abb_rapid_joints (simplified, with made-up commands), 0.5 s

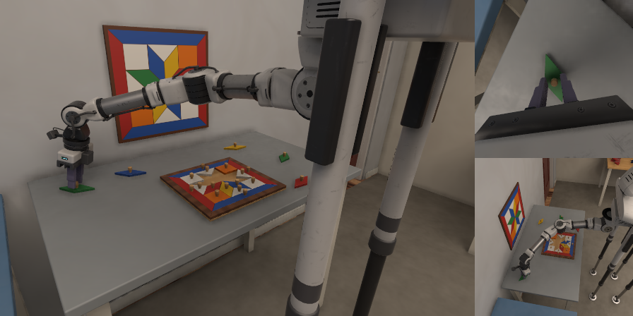R joints -4 86 -105 55 -87 63 12, 839 376 30, 15 16 -98, 74 -67 0, 26. Torso joints 647. Base. Camera -80 493 449, 70 -60 -38, -64 -77 3
MoveAbsJ [-4.0,86.4,-105.3,55.1,-86.9,63.1,12.0], v10, fine, tool0;
g_MoveTo 25.9;
Set_torso [646.5];
Set_base [0.0,0.0,0.0];

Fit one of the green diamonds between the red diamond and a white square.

MoveAbsJ [-4.3,86.2,-105.0,54.3,-86.5,63.6,11.3], v10, fine, tool0;
g_MoveTo 0.0;
